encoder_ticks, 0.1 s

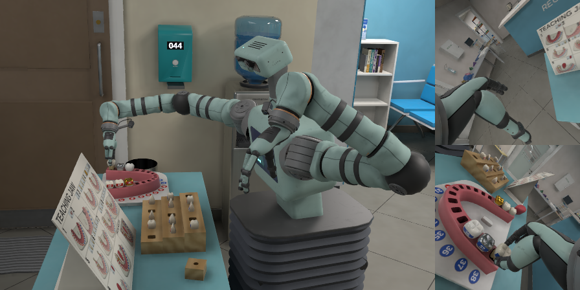R joints 72 78 -69 51 -72 94 62, 552 -472 83, 0 0 -100, 30 95 0, 14, tips 13 20 105, 13 56 105, 6 38 52. L joints 122 132 -67 127 139 -123 93, 318 448 361, 0 -1 -100, -86 -50 0, 81, tips 13 10 103, 18 -89 104, 3 -90 105. Torso joints 184. Base. Camera 669 1290 736, -28 -91 -32, -96 28 3
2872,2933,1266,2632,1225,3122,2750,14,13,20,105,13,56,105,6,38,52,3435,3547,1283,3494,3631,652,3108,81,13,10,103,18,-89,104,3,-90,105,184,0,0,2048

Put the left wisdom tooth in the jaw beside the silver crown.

2853,2923,1271,2625,1236,3104,2741,0,14,34,101,15,44,102,6,38,52,3434,3545,1283,3494,3631,652,3109,81,13,10,103,18,-89,104,3,-90,105,184,0,0,2048
